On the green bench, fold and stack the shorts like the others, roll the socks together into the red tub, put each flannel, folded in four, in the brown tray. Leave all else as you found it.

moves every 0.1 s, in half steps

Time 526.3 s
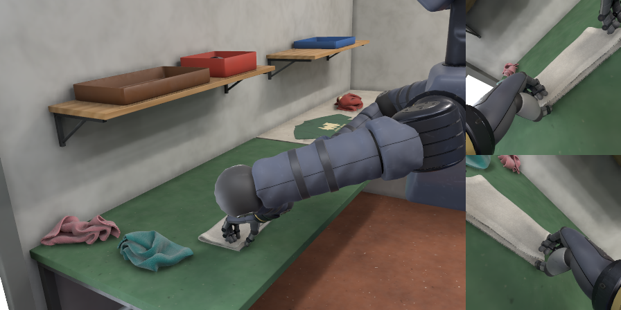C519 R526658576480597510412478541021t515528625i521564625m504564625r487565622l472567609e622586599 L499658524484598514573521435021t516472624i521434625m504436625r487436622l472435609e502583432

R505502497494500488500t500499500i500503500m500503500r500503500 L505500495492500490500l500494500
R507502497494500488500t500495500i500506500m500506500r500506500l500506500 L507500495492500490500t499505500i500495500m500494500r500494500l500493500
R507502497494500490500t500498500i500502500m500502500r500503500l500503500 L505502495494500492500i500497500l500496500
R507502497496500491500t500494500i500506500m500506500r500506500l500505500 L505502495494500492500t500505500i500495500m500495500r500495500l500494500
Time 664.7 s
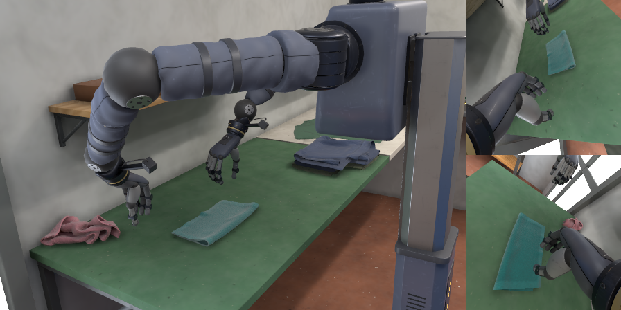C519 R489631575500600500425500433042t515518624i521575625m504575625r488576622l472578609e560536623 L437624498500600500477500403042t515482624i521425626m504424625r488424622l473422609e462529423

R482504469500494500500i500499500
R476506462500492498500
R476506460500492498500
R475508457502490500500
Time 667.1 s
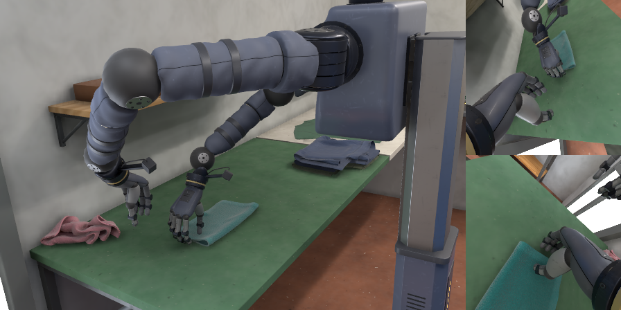C519 R464659533505600506445508417040t515520625i521574625m504574625r488575622l472577609e532567582 L437624498500600500477500403042t515482624i521425626m504424625r488424622l473422609e462529423

hold
R500506502
R500510502
R500514500
R500514500
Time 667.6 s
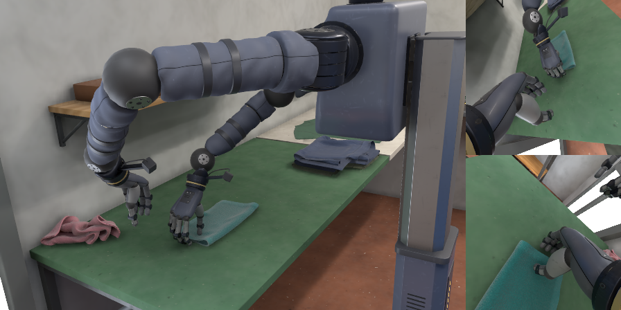C519 R464660534505600506445508417039t515520625i521574625m504574625r488575622l472577609e532568581 L437624498500600500477500403042t515482624i521425626m504424625r488424622l473422609e462529423

R500512500
hold
hold
hold
R502508502t500503499i500499500r500495500l500494500
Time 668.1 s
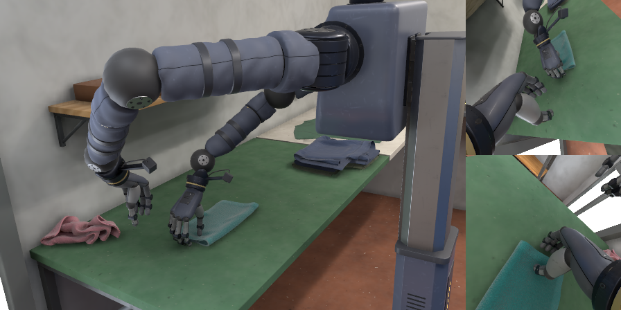C519 R464660534505600506445508417040t515519624i521574625m504574625r488575622l472577609e532568580 L437624498500600500477500403042t515482624i521425626m504424625r488424622l473422609e462529423

R503508505t501512498i500495500m500497500
R503508505t502523495i499489498m500494499
R503508505t504536487i499481495m500490497r500498500
R503508505t504534486i499481495m500489497r500496500l500497500
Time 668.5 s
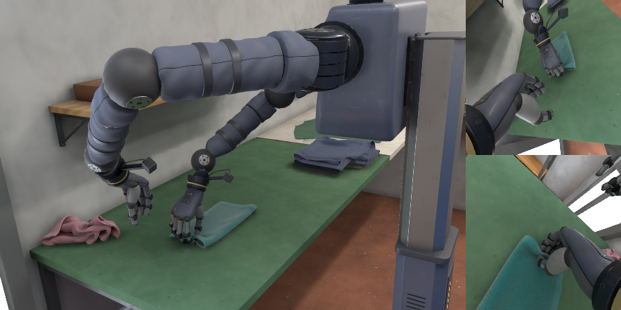C519 R465660534505600507445508417005t517544618i520562623m504567623r488570622l472571609e532568581 L437624498500600500477500403042t515482624i521425626m504424625r488424622l473422609e462529423

R503506505t503526487i500484495m500489497r500495500l500495500
R503504505t502518491i500485495r500494500l500494500
R503506505t501514494i500485496r500494500l500494500
R503508505m500495499r500495500
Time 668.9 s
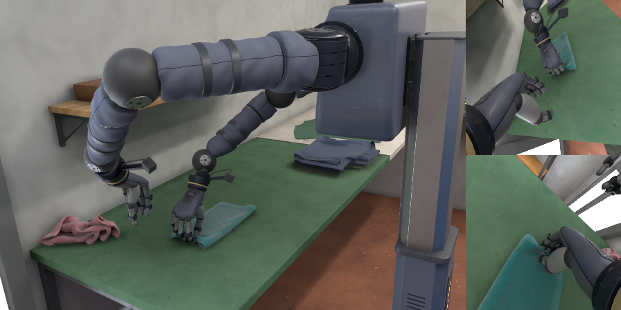C519 R465661535505600506445508417000t517547618i521563624m504562623r488563622l472564609e533569582 L437624498500600500477500403042t515482624i521425626m504424625r488424622l473422609e462529423

R503508507t501511496i499486496m500495500l500497500
R505508507t501515493i499483495m501493499r500497500l500497500
R505510507t501514494i499484495r500497500l500497500
R504510509t502520489i500479493m501492497r500497500l500497500
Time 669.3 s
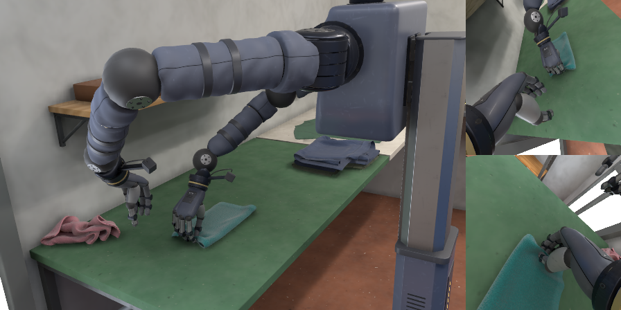C519 R465660535504600506445507417000t517547619i520563625m505560624r488559622l472561609e533568583 L437624498500600500477500403042t515482624i521425626m504424625r488424622l473422609e462529423

R504510509m500492497r500497500
R506510510t503525485i499476490m500490496l501498500
R506510510t503527484i498476490m500489496r500498500
Rt503527483i498475489l500498500
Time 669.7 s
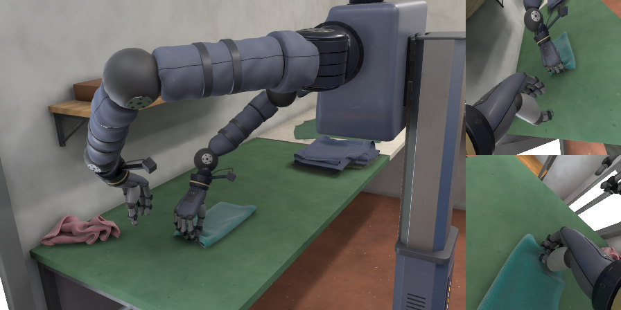C519 R466660536504600506445507417000t517548619i521562625m504558624r488557622l473559609e534568584 L437624498500600500477500403042t515482624i521425626m504424625r488424622l473422609e462529423

R504510509t504527483r500498500l500498500
Rt503528482i498474489m501489495r500498500l500498500
R503510507
Ri499473489l500499500
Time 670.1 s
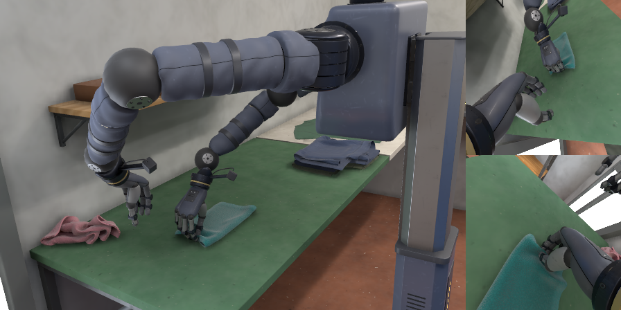C519 R467660537505600506445507417000t516548620i518562625m505557624r488555622l473556609e534568585 L437624498500600500477500403042t515482624i521425626m504424625r488424622l473422609e462529423

Rr500499500
Rm500489495l500499500
hold
Ri500473488r500499500
Rt504529481
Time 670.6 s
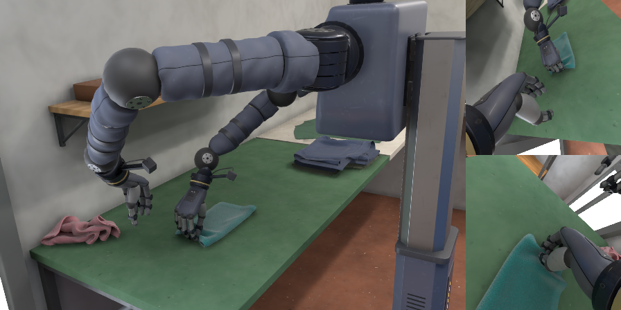C519 R466660537504600506445507417000t517548620i520562626m504557624r488554622l473555609e534568585 L437624498500600500477500403042t515482624i521425626m504424625r488424622l473422609e462529423

hold
R503508503
R507500506500500500500m501489495
R508490510497500503500
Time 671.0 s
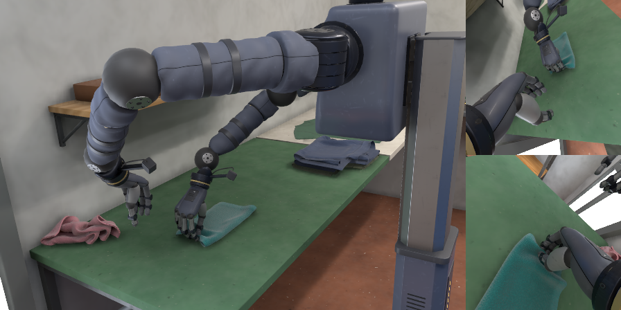C519 R467660538504600506445507417000t518548620i522562626m504557624r488553622l473555609e535568586 L437624498500600500477500403042t515482624i521425626m504424625r488424622l473422609e462529423

R506478512493500505500i498472488l500499500
R506472512492498506500
R507468514492500506500r500499500
R509468516490500506500t503530481m500489495
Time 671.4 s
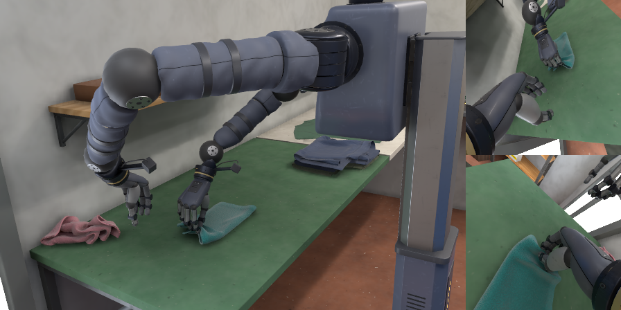C519 R468654540500600501445501417000t518548620i521562626m505556624r488553622l472554609e538565594 L437624498500600500477500403042t515482624i521425626m504424625r488424622l473422609e462529423

R509470514490500506500
R509472514490500506500
R508474512490500506500i499471487m501488494r500499500l500499500
R506480510493500505500t504530480
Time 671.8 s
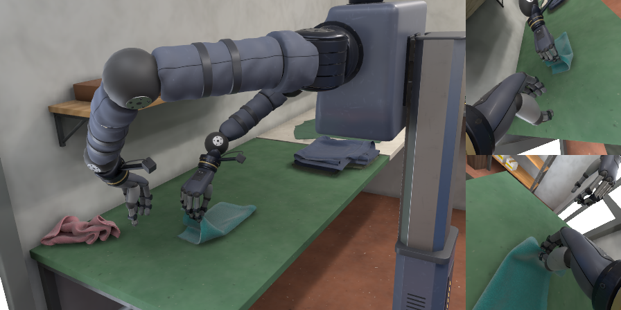C519 R470647543495600494445492417000t518548620i521562626m504556625r488552622l472554609e543564601 L437624498500600500477500403042t515482624i521425626m504424625r488424622l473422609e462529423

R503490505
hold
R500502500
Re497488505
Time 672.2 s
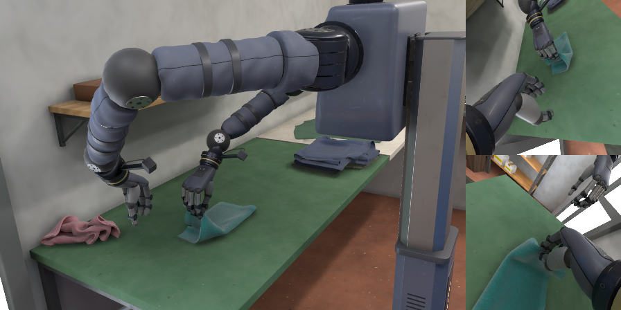C519 R470646544494600493445491417000t518548620i521562626m505557625r488552622l472553609e545564603 L437624498500600500477500403042t515482624i521425626m504424625r488424622l473422609e462529423

hold
hold
hold
hold
